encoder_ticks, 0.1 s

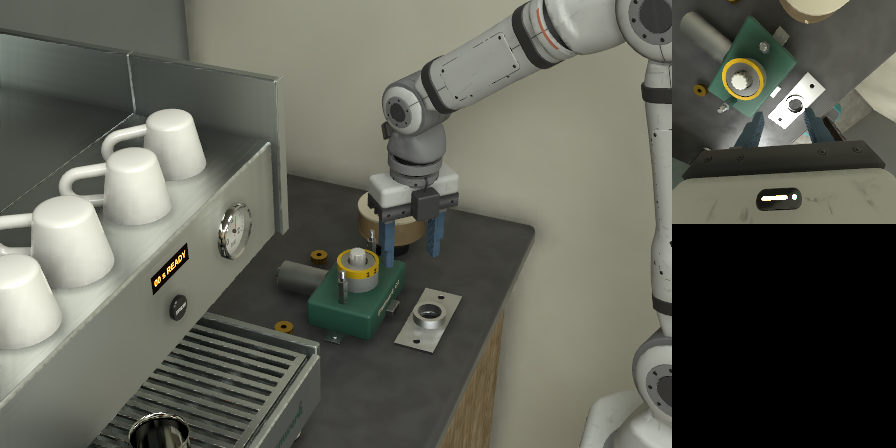R joints 22 9 121 0 50 24, 441 -151 112, 0 0 -100, -72 -70 0, 58. Torso joints 502. Base. Camera 121 906 864, 32 -78 -54, -93 -37 0
2294,2150,3420,2049,2619,2322,58,502,0,0,2048

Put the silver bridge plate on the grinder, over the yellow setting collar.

2309,2155,3493,2044,2545,2027,58,502,0,0,2048
